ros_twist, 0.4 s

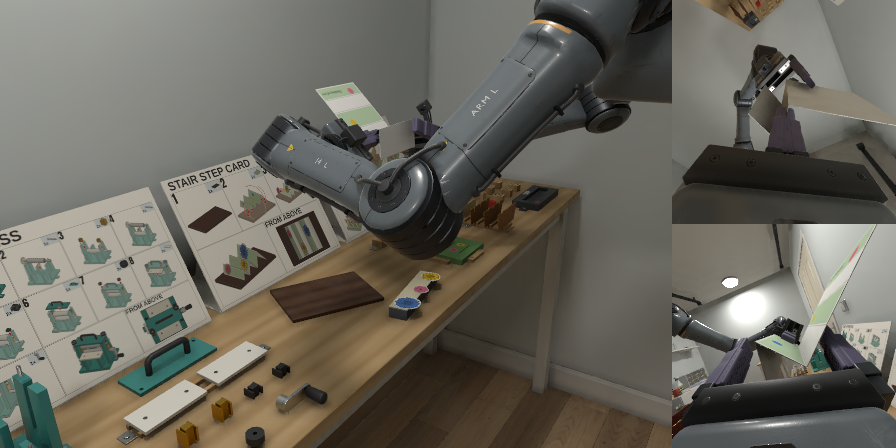R 482 -11 1163, 9 91 41, 98 0 -20, 94. L 481 72 1159, 0 -100 0, 73 0 68, 0. Base. Camera -124 979 1396, 57 -74 -35, -80 -60 -3

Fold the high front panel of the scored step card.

right_twist: {linear: {x: 0.000, y: 0.000, z: 0.000}, angular: {x: 0.00, y: 0.00, z: 0.00}}
right_gripper: {position: 0.034}
left_twist: {linear: {x: 0.000, y: 0.000, z: 0.000}, angular: {x: 0.00, y: 0.00, z: 0.00}}
left_gripper: {position: 0.000}
cmd_vel: {linear: {x: 0.000, y: 0.000}, angular: {z: 0.000}}
